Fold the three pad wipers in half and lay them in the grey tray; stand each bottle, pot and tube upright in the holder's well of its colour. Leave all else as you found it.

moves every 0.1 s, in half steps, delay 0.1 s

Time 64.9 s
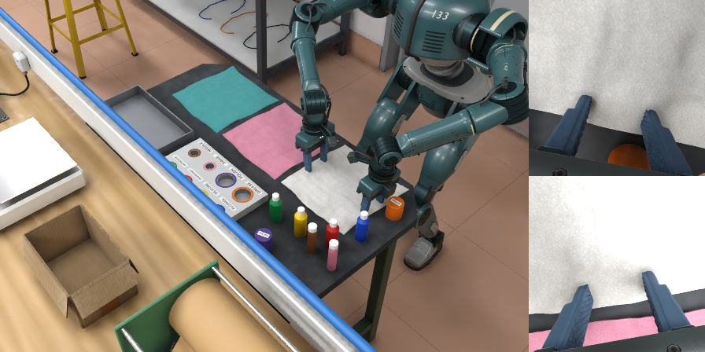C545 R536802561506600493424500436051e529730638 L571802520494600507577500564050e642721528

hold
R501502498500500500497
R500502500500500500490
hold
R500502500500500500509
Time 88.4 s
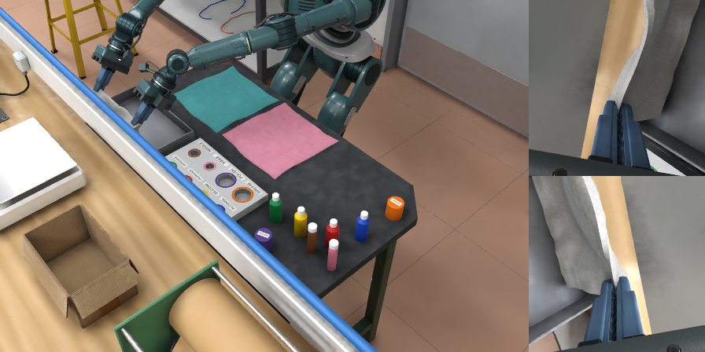C545 R373774616452571448446430454002e435727710 L408774574441571461554571545002e511727618

hold
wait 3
R503504503 L503504503
R505508507 L506506505
R509510511 L512510508502500501500
R512514513 L518514510503500500500
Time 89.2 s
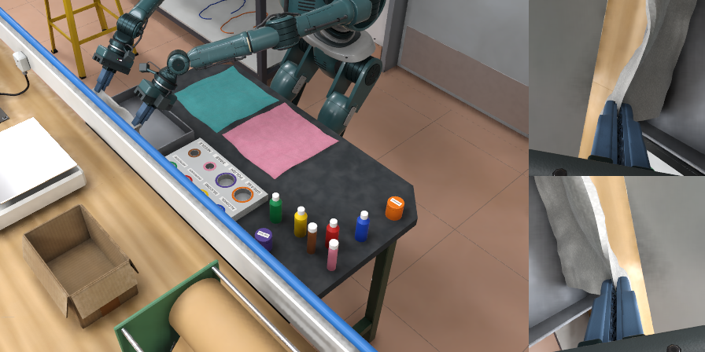C545 R373774616452571448446430454002e434727711 L408774575441570461554571545002e512726617

R518518516501500498500 L521518512
R519520518 L522522514503498497500
R519522518503500497500 L523524517
R520524517 L521522515503500497500
R520524517504500495500e494494513 L520524517504500495500
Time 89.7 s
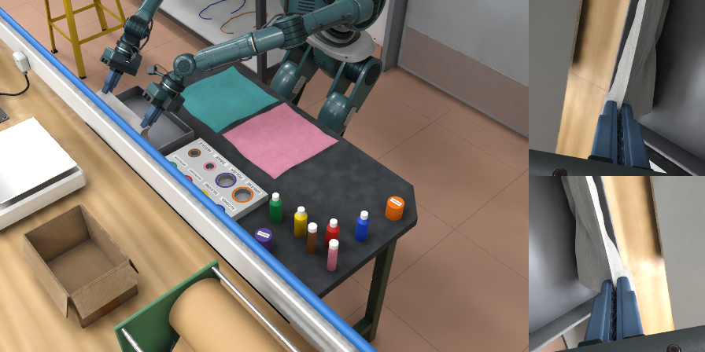C545 R378779620453572449445431453002e431727717 L414779578442572462555569547002e517722611

R520524517504500495500 L520524517504500495500
R519524518504500495500 L520526517504500495500
R519526518504500495500 L521526515504500495500
R520526517504500495500 L520526514504500495500
R518526516504500495500 L520524514504500495500
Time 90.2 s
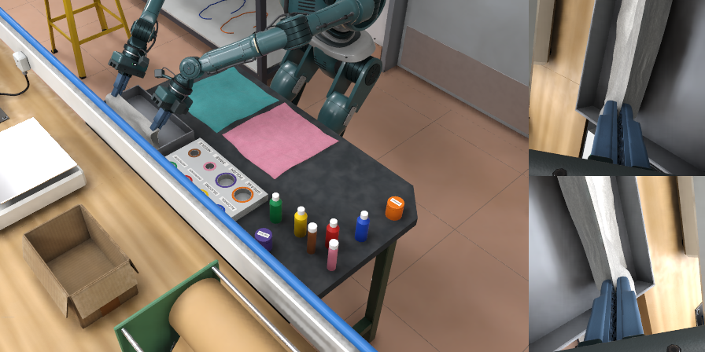C545 R383786625456575451443434451002e429726721 L419786583444575465557565549002e520721608

R517526517504500495500 L520526517502500494500
R518526516504500495500 L518526516502500494500
R520526517504500495500 L518524516505500494500e511510491
R520524517505500494500 L521524515505500494500e510514488
R516522516504500495500 L518522516504500495500
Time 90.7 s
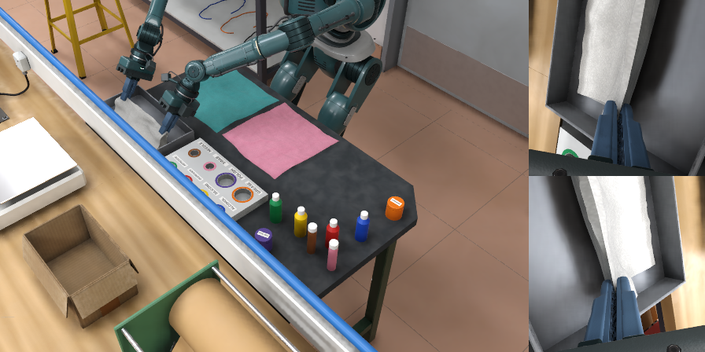C545 R389794630460579454440439449002e428728725 L424793588448579468561560552002e522723606

R514518514504500495500 L515518513503500497500
R512512510 L514512509503500497500
R509508508 L510508506503500497500
R503504505503502500500 L505504504
R500502503
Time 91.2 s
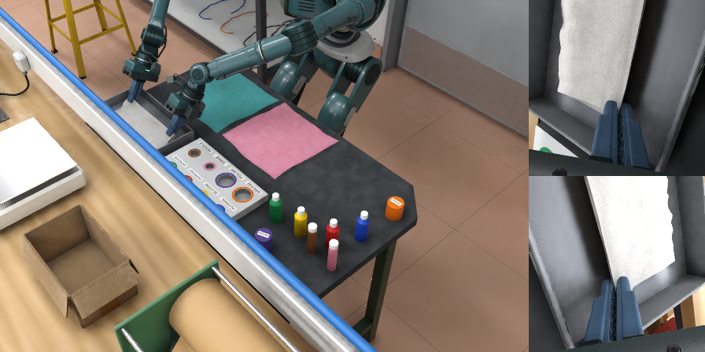C545 R392797633462581456438442447002e427728726 L428797590451582470562557553002e523723605

R500500500500500500500
R500500500
hold
R500500500500500500517 L500500500500500500517
hold
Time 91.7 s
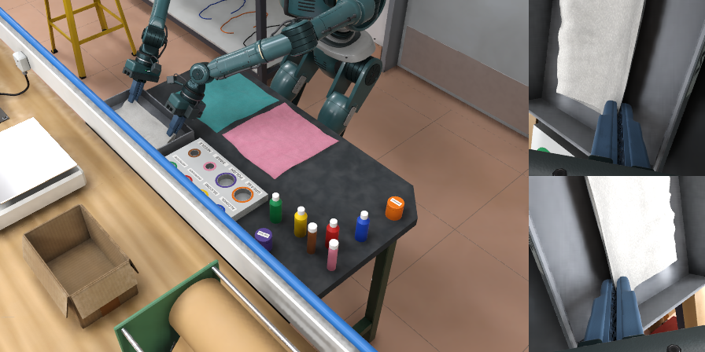C545 R392797633462581456438442447002e427728726 L428797591451582470562557553002e523723605

R500500500
hold
L500498500
R503494503 L503494503
R506488505 L506488505
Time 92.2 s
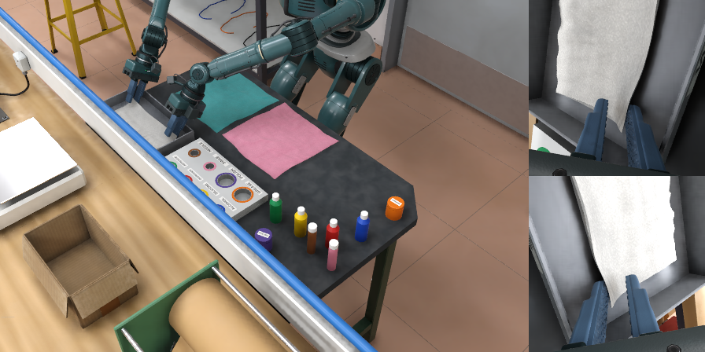C545 R392797633462581456438442447019e427728726 L428797590451582470562557553019e523723605

R509480508 L511482509
R514474509 L515476510
R518470513501500498500 L517470511498500499500
R518466516 L520466514500500497500
R520466517504500495500 L520466517504500495500
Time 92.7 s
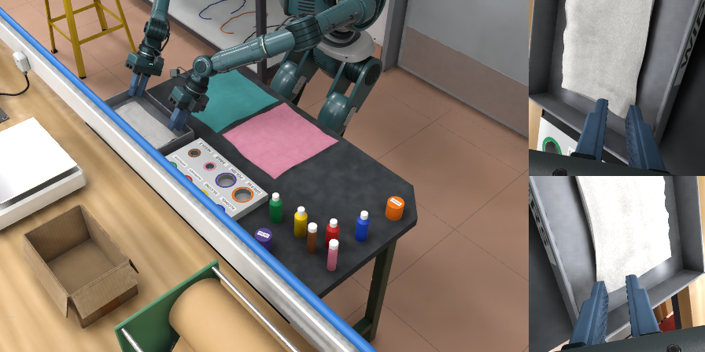C545 R395792635462582456437443447019e426724730 L431792593451582470562557553019e526718603

R521466518506500492500 L523466517506500492500
R523466519508500491500 L521466518508500491500
R521466518508500491500 L521466518508500491500
R520470517508500491500e502474507 L520472517506500492500
R517474514506500492500 L517476514505500494500
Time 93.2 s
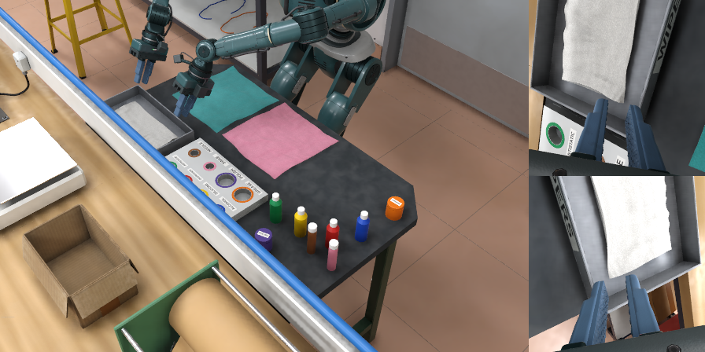C545 R401782640467586461434449444019e426719735 L437782598456586474566550556019e531711601

R512482510505500494500 L512482510505500494500
R509488508 L509486508
R505494504501500498500
L502498501
R500500500
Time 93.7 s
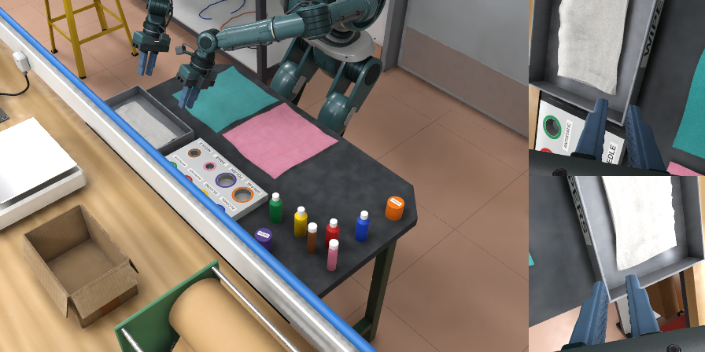C545 R404778643471589464432455443019e426715736 L440778600459588477568546558019e533708601

hold
R503500500500500500506 L502500501500500497506
R510500503501500498500 L509500505501500496500
R519500511504500495508 L521500510504500495509
R533500517506500492500 L535502517506500492500
R544502522509500489506 L545504525509500489506
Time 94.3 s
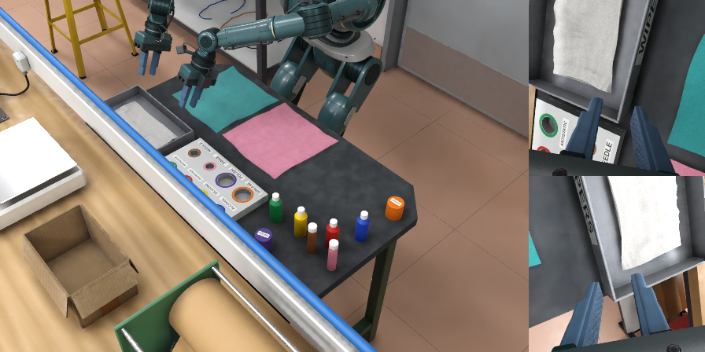C545 R406778644473590465431456442032e426714737 L442778602461590478569544558032e533708601

R555506528512500486500 L552504528510500488500
R559506532513500485506 L558504531513500485506e526484491
R562506532514500486500 L561506530513500485500e523488491
R561508530513500488506 L561508530511500483506
R560510528512500486500 L558510528513500485500
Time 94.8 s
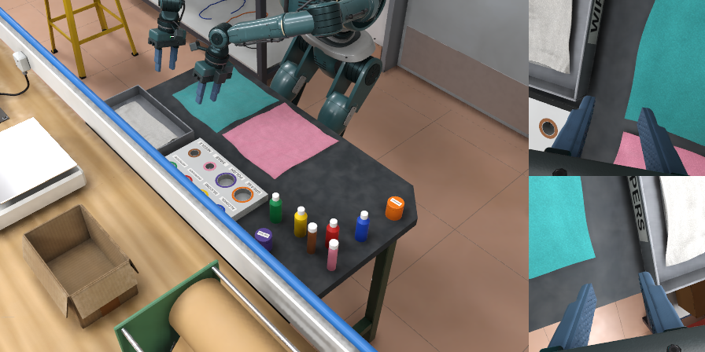C545 R421779651483595475427471438044e426713739 L456779609472595488573529562044e540705598

R556512527512500486500 L555512528513500485500
R555520525512500486500 L555520528512500486500
R555528525510500488500e500504497 L553528527510500488500
R555534525510500488500e500506494 L553536524510500488500
R552538523510500488500e499510492 L552540523510500488500
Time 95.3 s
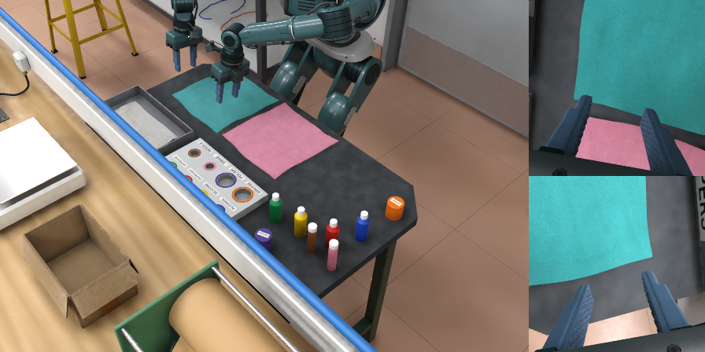C545 R436784658495599485424486436050e426713739 L471784617485599498576513564050e546706594

R546540520509500489500 L544540522509500489500
R538538517508500491500 L537536518508500491500
R529530512505500491500 L528528513506500492500
R519522508505500494500 L519520508
R509512505503500497500 L510512503501500496500
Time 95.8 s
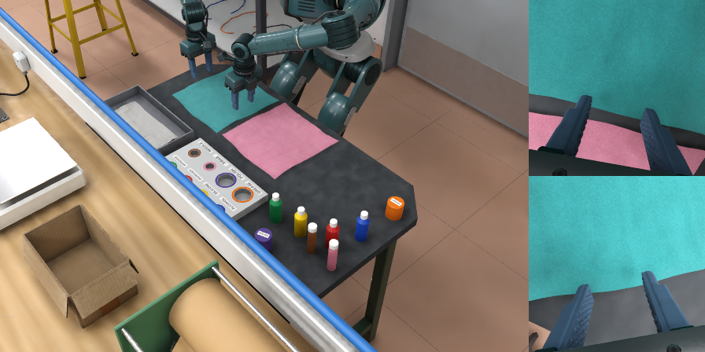C545 R448794663504600492424498435050e426717737 L482794622494600506576501564050e549710592

hold
L500500500500500500500
hold
R500500500 L498500499
R497508503 L496508499
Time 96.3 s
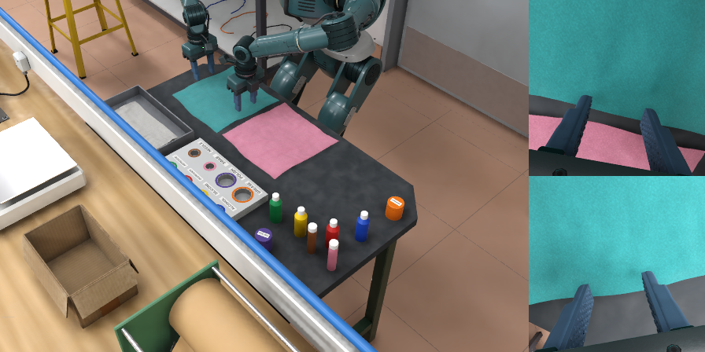C545 R449795664506600494424500435050e426718736 L484795623495600507576500564050e549711592

R496516505 L494516498500500503500
R497522503 L495522496
R500522500 L498522499
R500520500 L499520502
R500518500 L500516500e493502502
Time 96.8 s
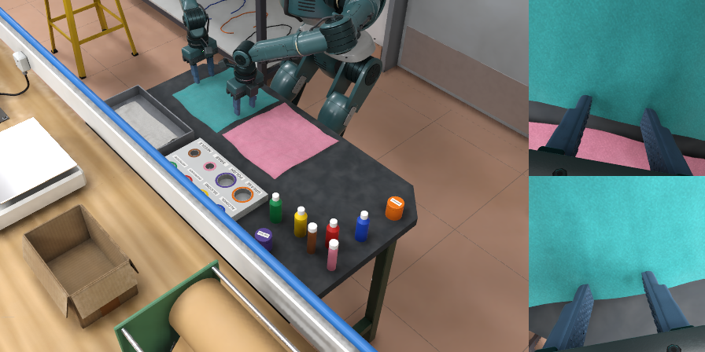C545 R448800664506600494424500435050e425721736 L483800622494600507576500564050e548714591

R500516500 L500514500
R500512500 L500512500
R500506500
hold
hold
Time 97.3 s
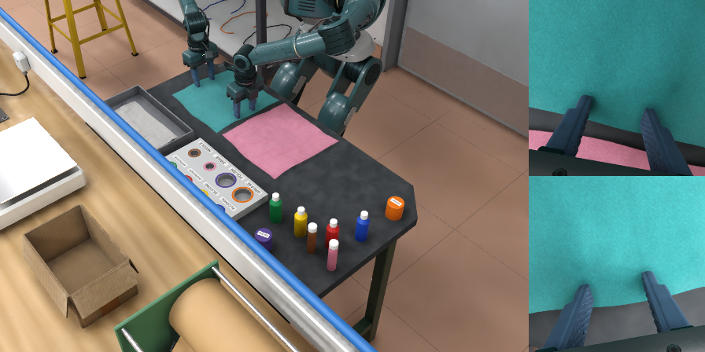C545 R448803665506600493424500435050e425722736 L482802622493600506576501564050e547714592

R500502500500498500492 L500504500500500500492
R500504500
hold
hold
R500504500500500500492 L500504500501500498492
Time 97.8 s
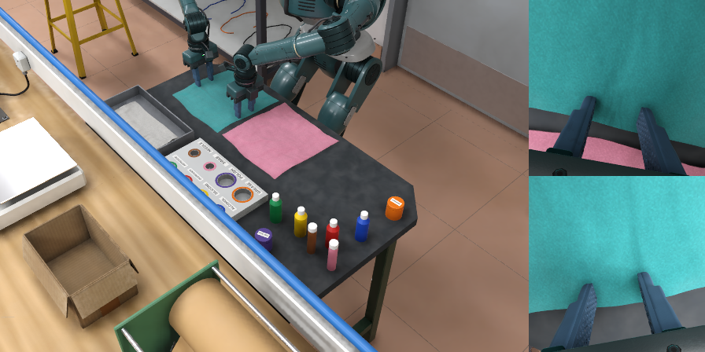C545 R448803664505600493424499435042e425722736 L482802622493600506576501564042e547714592

hold
hold
hold
R502504501501500498492 L502504501500500500491
hold
R500504500501500498497
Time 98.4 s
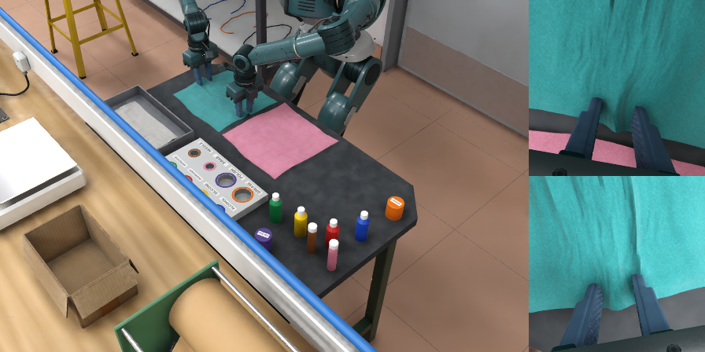C545 R448803664505600493424500435027e425722736 L482802622493600506576501564026e547714592

hold
R502504501500500500494 L503504500501500498492
hold
hold
hold
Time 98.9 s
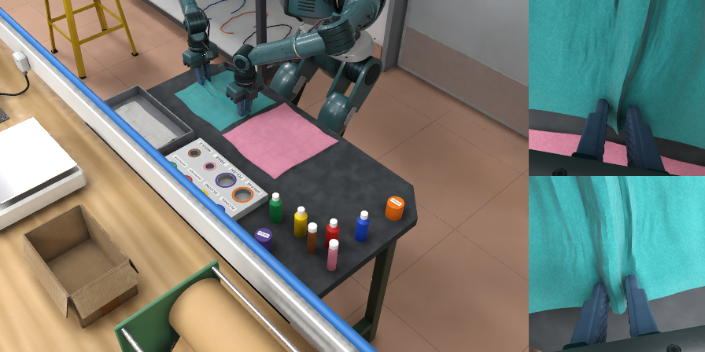C545 R448803664505600493424499435018e425722736 L482802622494600507576501564018e547714592

R502504501501500498492 L502504501500498500492
hold
R500504500
hold
R500504500500500500495 L503504500501500498495
R500504500500500500495 L503504500501500498495
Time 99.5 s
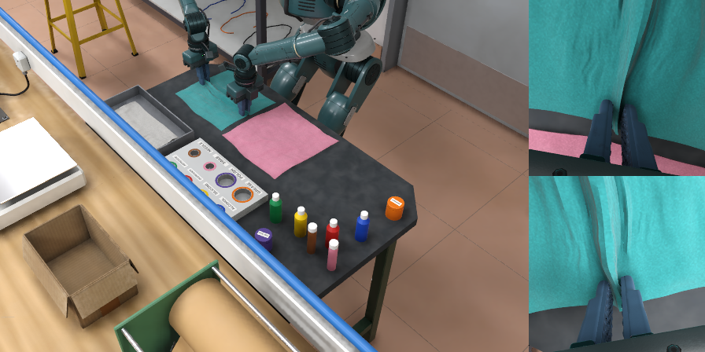C545 R448803664505600493424500435010e425722736 L482802622493600506576501565010e547714592

hold
L500504500
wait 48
R500494500 L500496500
R500484500 L500486500
R500470500 L500470500
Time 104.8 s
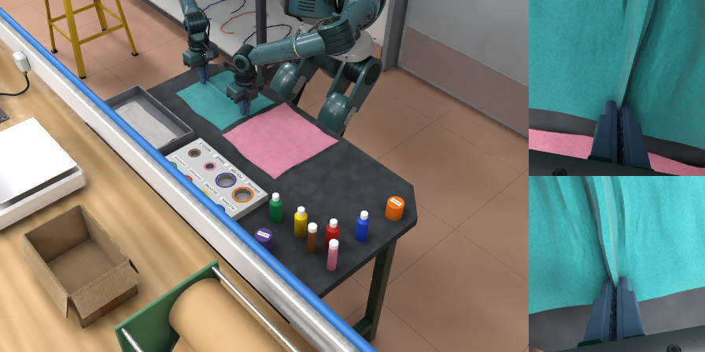C545 R448802664505600494424500435003e425722736 L482802622494600507576500565003e547714592

R500458500 L500458500
R500448500 L501450498
R498444499 L501446498
R500444500 L500444500
R500444500 L498444499
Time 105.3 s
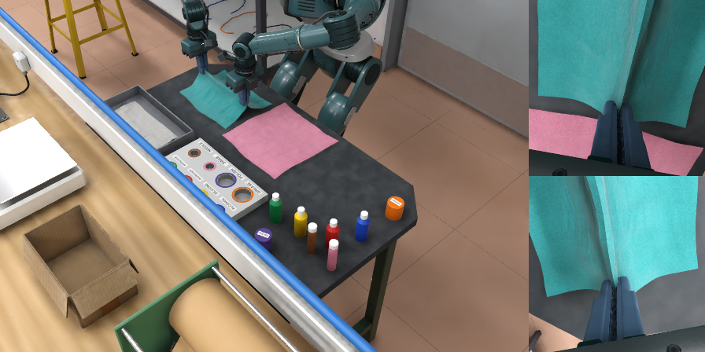C545 R448791664505600493424500435003e426717738 L483791622494600507576500565003e550709592

R500446500e506470508 L500448500e510470506
R498446499e506468508 L498448499
R494446498499500502500 L495446496497502500500
R488444492497500503500 L488444492496500505500
R479442488496500505500 L479444488495500506500
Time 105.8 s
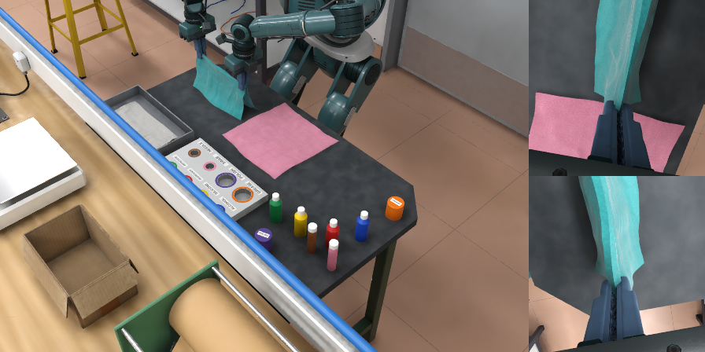C545 R448776664505600493424499435003e427709740 L482776622493600506576501565003e553702593

R472446484496500505500 L471446481495500506500
R467460480495500506500 L467460480496500505500
R466474479494500508500 L464472480495500506500
R461484478492500509500 L461484478492500509500
R457490477492500509500 L458490478491500511500
